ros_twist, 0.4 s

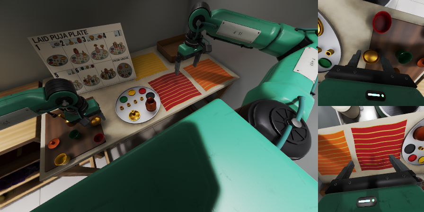R 430 -399 907, 0 0 -100, 0 100 0, 110. L 452 106 795, 0 0 -100, 1 100 0, 61. Base. Head -32 57. Camera 113 -38 1260, 46 -29 -84, -53 -85 0

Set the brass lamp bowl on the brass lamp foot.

right_twist: {linear: {x: 0.000, y: 0.000, z: 0.000}, angular: {x: 0.00, y: 0.00, z: 0.00}}
right_gripper: {position: 0.110}
left_twist: {linear: {x: -0.001, y: 0.000, z: 0.000}, angular: {x: 0.00, y: 0.00, z: 0.00}}
left_gripper: {position: 0.049}
cmd_vel: {linear: {x: 0.000, y: 0.000}, angular: {z: 0.000}}
head: {pan: 0.00, tilt: 0.00}
